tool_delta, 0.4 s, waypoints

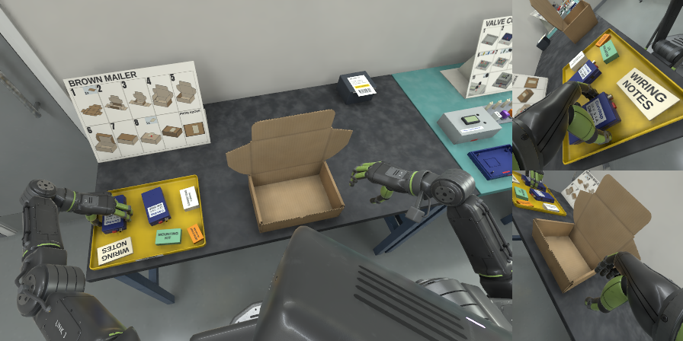R 296 689 376, -17 98 12, -69 -20 69, 56, tips 15 11 125, 21 82 126, 4 82 125, -13 82 121, -27 85 109. L -464 827 348, 0 100 -1, -97 0 -26, 74, tips 15 -3 125, 23 -92 126, 6 -92 125, -10 -40 66, -21 -39 60. Base. Camera 848, -1 84 54, 100 1 0

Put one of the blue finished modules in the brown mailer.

R500500500500500500499t500499500i500500500m500499500r500500500l500501500 L500500500500500500491t500496500i500505500m500505500r500500500l500500500 B500500500
